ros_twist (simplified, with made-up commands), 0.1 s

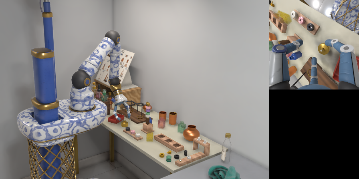R 379 13 74, 0 -56 -83, 0 83 -56, 70, tips 0 -44 147, 37 22 146, -37 22 146. Base. Camera -832 -1779 996, 55 77 -32, 82 -58 1

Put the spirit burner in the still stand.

twist: {linear: {x: 0.001, y: 0.001, z: -0.038}, angular: {x: 0.00, y: 0.00, z: 0.00}}
gripper: {position: 0.070}
thumb: {thumb_x: 0.000, thumb_y: 0.000, thumb_z: 0.000}
index: {index_x: 0.000, index_y: 0.000, index_z: 0.000}
middle: {middle_x: 0.000, middle_y: 0.000, middle_z: 0.000}
cmd_vel: {linear: {x: 0.000, y: 0.000}, angular: {z: 0.00}}
